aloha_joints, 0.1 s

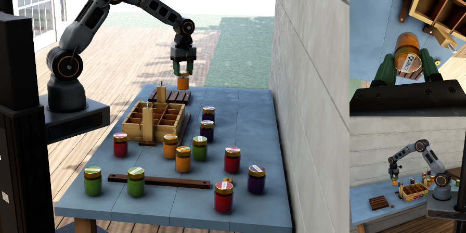R joints 19 30 93 0 57 92, 524 -159 991, 0 0 -100, -93 36 0, 47. Torso joints 513. Base. Camera -872 -1470 1492, 67 65 -34, 70 -72 1
[0.330, 0.521, 1.620, 0.000, 1.001, 1.612, 0.50, 0.513, 0.000, 0.000, 0.000]

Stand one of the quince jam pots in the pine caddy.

[0.343, 0.395, 1.730, 0.002, 1.016, 1.759, 0.41, 0.513, 0.000, 0.000, 0.000]
